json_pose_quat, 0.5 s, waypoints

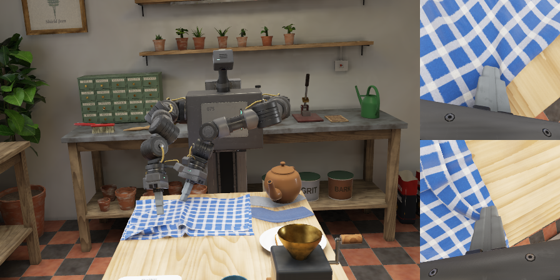R 810 -226 943, 39 8 -92, 92 -11 38, 0. L 533 -176 877, 40 -40 -83, -71 -71 0, 0. Camera 2132 -11 1501, -97 -3 -24, -2 100 -5
{"right": {"position": [0.810, -0.226, 0.943], "rotation": [0.106, 0.724, 0.659, 0.174], "gripper": 0.000}, "left": {"position": [0.533, -0.176, 0.877], "rotation": [0.114, 0.883, -0.365, 0.273], "gripper": 0.000}}

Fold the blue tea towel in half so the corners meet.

{"right": {"position": [0.782, -0.213, 0.971], "rotation": [0.076, 0.731, 0.665, 0.132]}, "left": {"position": [0.534, -0.175, 0.874], "rotation": [0.113, 0.884, -0.366, 0.270]}}
